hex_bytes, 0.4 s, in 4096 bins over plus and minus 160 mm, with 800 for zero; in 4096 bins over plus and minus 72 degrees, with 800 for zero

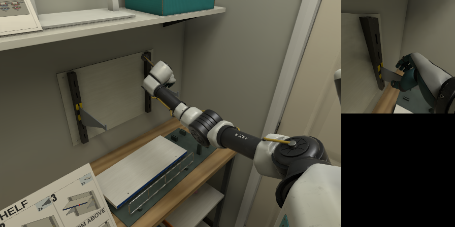R -42 498 1062, -35 83 43, 58 -17 80, 43, tips 15 18 125, 21 76 126, 4 76 125, -12 75 122, -28 78 110. Base. Camera 830, 2 53 85, 100 -4 0

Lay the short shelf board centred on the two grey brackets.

8617C95C67EA7BC73F0007FF72F7EF8018D67F68008E18067FF9247F48048E27AB800800800
